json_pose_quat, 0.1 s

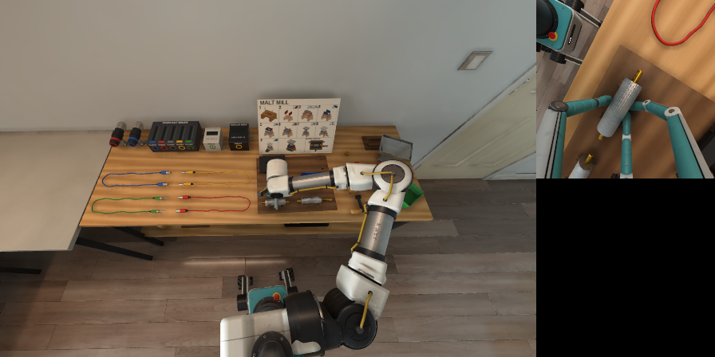R 530 -96 24, 0 0 -100, 100 -8 0, 24, tips 0 -33 200, 9 7 201, -8 7 201. Base. Camera 153 -15 978, 47 -6 -88, -13 -99 0
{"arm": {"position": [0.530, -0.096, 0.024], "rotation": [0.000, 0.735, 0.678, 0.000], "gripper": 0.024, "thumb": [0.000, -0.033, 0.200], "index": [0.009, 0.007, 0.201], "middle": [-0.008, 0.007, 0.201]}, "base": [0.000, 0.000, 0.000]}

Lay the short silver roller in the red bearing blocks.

{"arm": {"position": [0.529, -0.096, 0.024], "gripper": 0.007, "thumb": [0.000, -0.031, 0.199], "index": [0.006, 0.003, 0.200], "middle": [-0.005, 0.003, 0.200]}}
